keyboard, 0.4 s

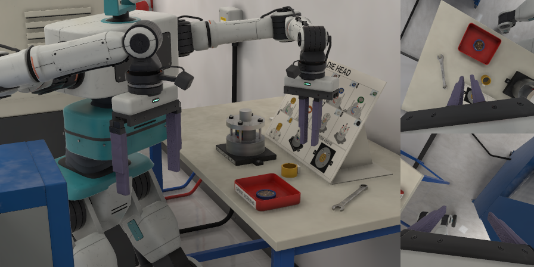R -104 481 1162, 0 100 0, -63 0 -78, 128. L 267 570 1602, 0 100 0, -84 0 54, 19. Base. Camera 706, -1 32 95, 100 2 0

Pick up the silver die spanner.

L> d34 f18 s14 q46
